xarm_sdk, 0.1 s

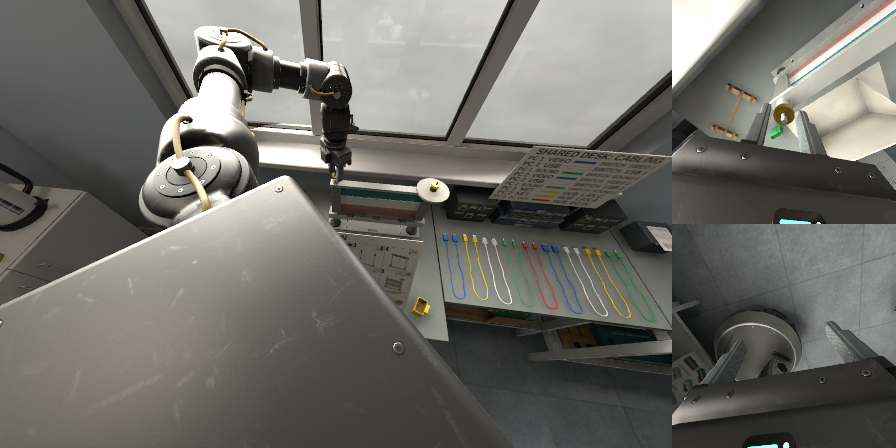R 59 -402 654, 0 0 -100, -71 -71 1, 110. L 416 523 1060, 0 0 -100, -3 -100 0, 36. Base. Head 55 57. Camera 91 58 1610, 32 45 -83, 82 -58 0
right.set_servo_cartesian([59.1, -401.5, 653.9, 179.7, 0.1, -45.0])
right.set_gripper_position(850)
left.set_servo_cartesian([416.3, 522.9, 1059.8, 179.7, 0.0, -1.7])
left.set_gripper_position(278)
base.move(0.0, 0.0, 0.0)
head.move(54.9, 56.6)

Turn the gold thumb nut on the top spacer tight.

right.set_servo_cartesian([59.3, -401.5, 654.0, 179.7, 0.1, -45.0])
left.set_servo_cartesian([416.4, 522.9, 1059.6, 180.1, 0.3, 25.3])
